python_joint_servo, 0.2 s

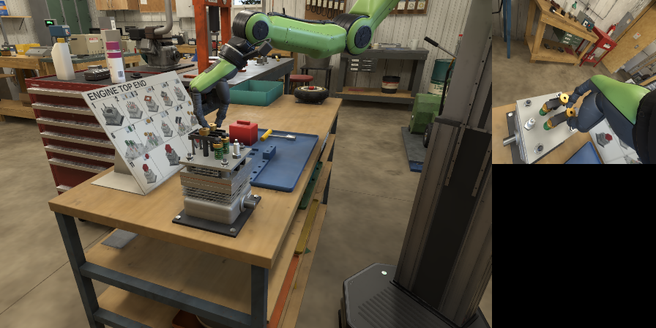R joints 36 8 63 -63 10, 682 -245 1036, 0 0 -100, 98 -22 0, 6, tips 13 31 123, 28 58 124, 7 45 62, -10 43 56. Torso joints 923. Base. Camera 969 366 1240, -48 -77 -42, -85 53 -1
arm.servo_j([0.636, 0.133, 1.098, -1.102, 0.178])
arm.gripper.move(0.006)
arm.move_thumb(0.013, 0.031, 0.123)
arm.move_index(0.028, 0.058, 0.124)
arm.move_middle(0.007, 0.045, 0.062)
arm.move_ring(-0.010, 0.043, 0.056)
torso.move(0.923)
base.move(0.000, 0.000, 0.000)

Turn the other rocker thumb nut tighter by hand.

arm.servo_j([0.632, 0.138, 1.100, -1.099, 0.260])
arm.gripper.move(0.000)
arm.move_thumb(0.023, 0.074, 0.100)
arm.move_index(0.024, 0.021, 0.100)
arm.move_middle(0.007, 0.045, 0.063)
arm.move_ring(-0.010, 0.042, 0.057)
base.move(0.000, 0.000, 0.002)
